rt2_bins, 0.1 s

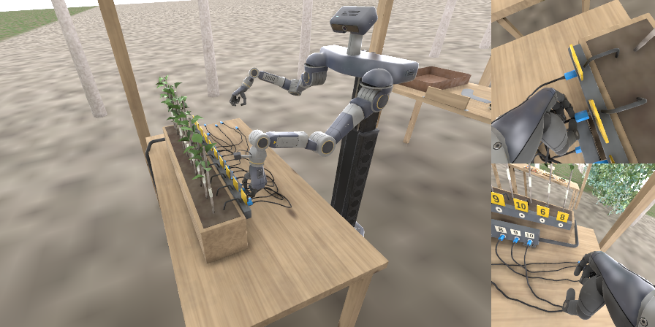R 422 -544 220, 10 28 -96, 94 -35 0, 16, tips 17 25 106, 17 69 107, 7 44 74, -10 40 66, -21 39 60. L 693 204 151, 32 -50 -81, 11 -83 55, 0, tips 16 -37 106, 20 -55 107, 7 -44 69, -10 -40 61, -21 -40 55. Base. Camera 1004 1019 854, -30 -78 -55, -92 39 -5

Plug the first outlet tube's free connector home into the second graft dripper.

0 128 128 128 128 128 128 213 128 128 128 128 128 128 128 128 128 128 128 128 128 128 128 131 128 129 128 128 128 255 127 129 129 128 128 129 128 128 127 128 128 127 128 128 127 128 128 128
